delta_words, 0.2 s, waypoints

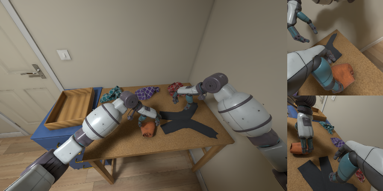R 246 512 495, 0 100 0, -65 0 76, 55, tips 21 20 153, 30 96 155, 6 96 154. L 35 624 420, -1 100 0, -99 -1 -13, 93, tips 21 -2 153, 30 -115 155, 6 -115 154. Base. Head -6 41. Camera 1505, 0 66 75, 100 0 0

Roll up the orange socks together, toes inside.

R right 0 open 1t500500500i500500500m500499500 L left 3 down 9 near 4 open 6t500502500i500498500m500498500 B500500500
